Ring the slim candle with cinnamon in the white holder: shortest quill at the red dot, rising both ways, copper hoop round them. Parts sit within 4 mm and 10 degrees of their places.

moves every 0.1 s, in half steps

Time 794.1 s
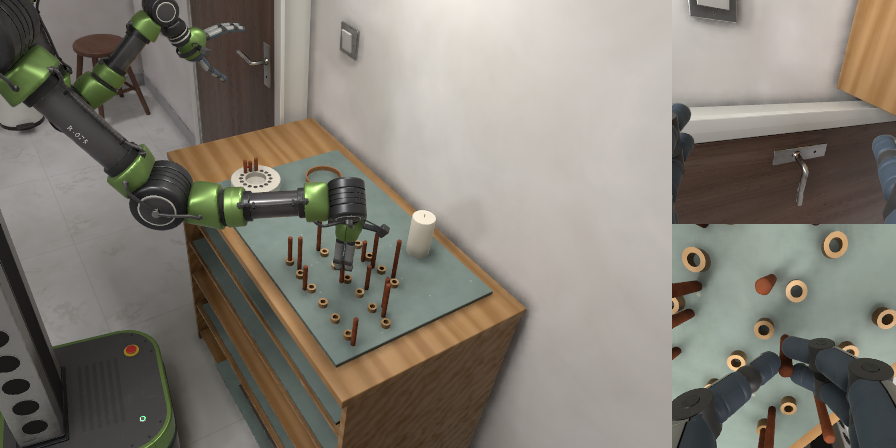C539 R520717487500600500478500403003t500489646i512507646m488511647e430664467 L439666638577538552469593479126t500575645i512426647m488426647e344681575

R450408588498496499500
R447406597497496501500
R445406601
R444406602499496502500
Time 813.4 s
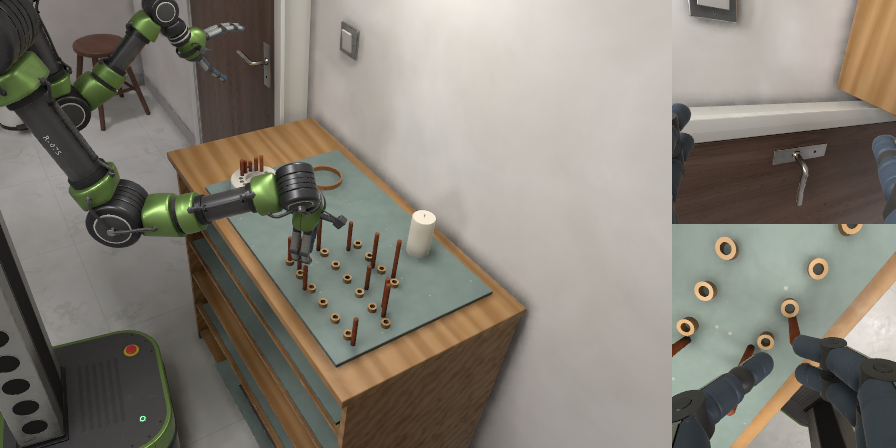C539 R499712485500600500469500405014t500484646i512515647m488515647e409675465 L438666638577538552469593479126t500575645i512426647m488426647e344681575

R508518482
R501508492
hold
hold
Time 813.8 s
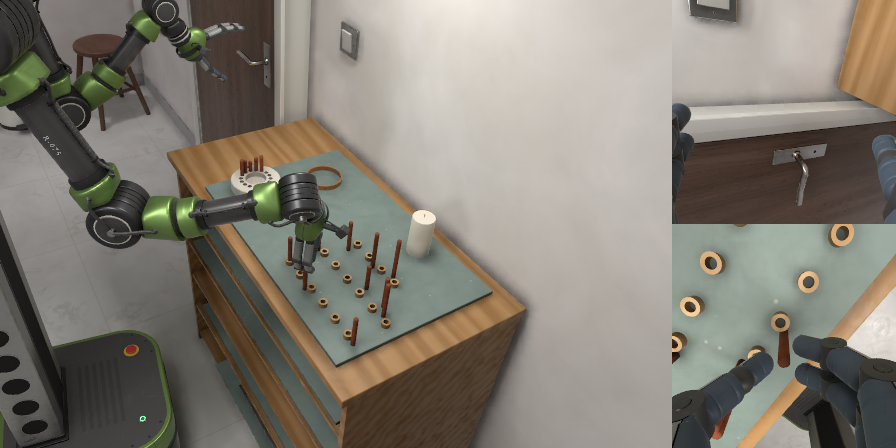C539 R500716481500600500467500406014t500484646i512515647m488515647e410675465 L438666638577538552469593479126t500575645i512426647m488426647e344681575

hold
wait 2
R497498503
hold
hold
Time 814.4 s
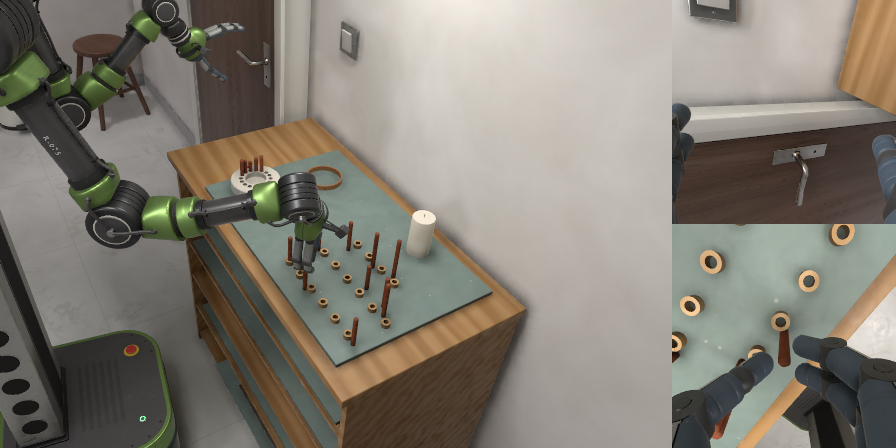C539 R500716482500600500467500406014t500484646i512515647m488515647e409675465 L438666638577538552469593479126t500575645i512426647m488426647e344681575

hold
hold
R497510501
R497520501t500501500i500499500
R497524501t500503499m500499500
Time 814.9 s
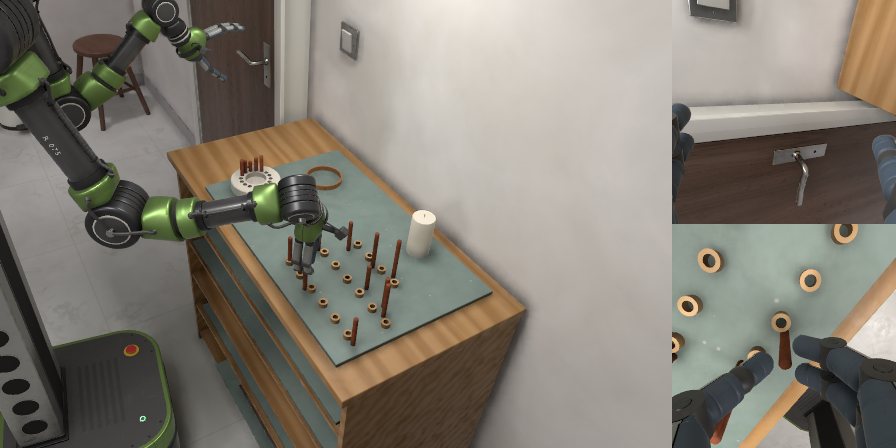C539 R500718482500600500467500406014t500484646i512515647m488515647e409675465 L438666638577538552469593479126t500575645i512426647m488426647e344681575

R498520499t500501500m500499500
R498514499t500502499i500499499m500498499
Rt500501500i500499500m500499500
hold
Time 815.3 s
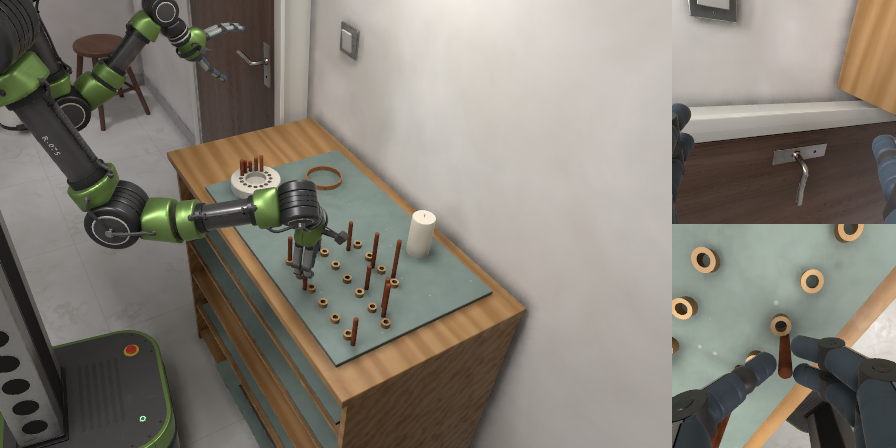C539 R500720482500600500467500406011t500486645i512513646m488514646e409676465 L438666638577538552469593479126t500575645i512426647m488426647e344681575

Rt500503500i500497500m500497500
Rt500504500i500495500m500496500
Rt500504500m500495500
Rt500504500i500496500m500495500
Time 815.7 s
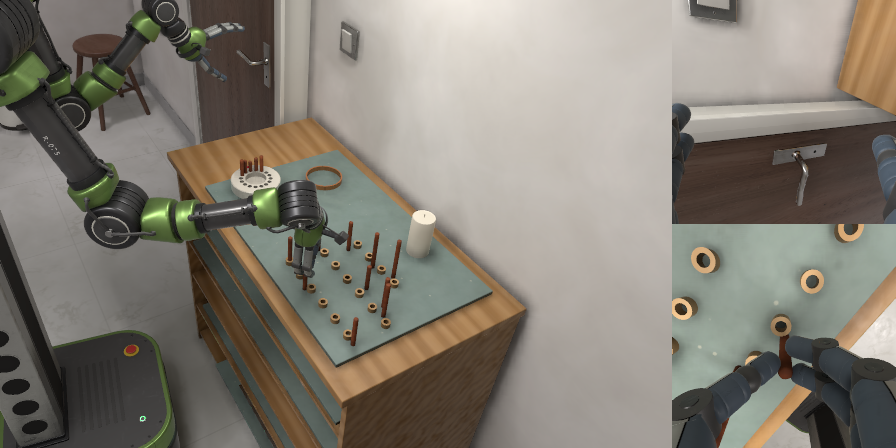C539 R500720482500600500467500406005t500489646i512509646m488511647e409676465 L438666638577538552469593479126t500575645i512426647m488426647e344681575

Rt500499500i500495500m500501500
hold
Rt500503499i500500499m500497499
hold
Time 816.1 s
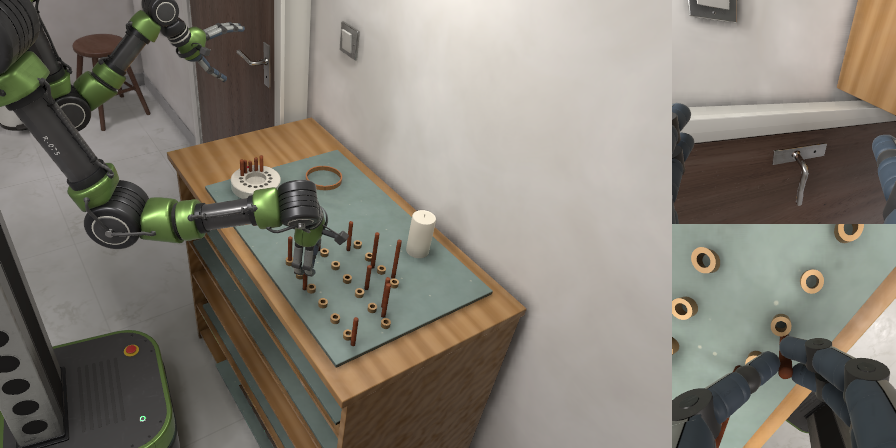C539 R500720482500600500467500406003t500489645i512506646m488511647e409676465 L438666638577538552469593479126t500575645i512426647m488426647e344681575

Ri500502500
R497492501
R497482501
R498458499
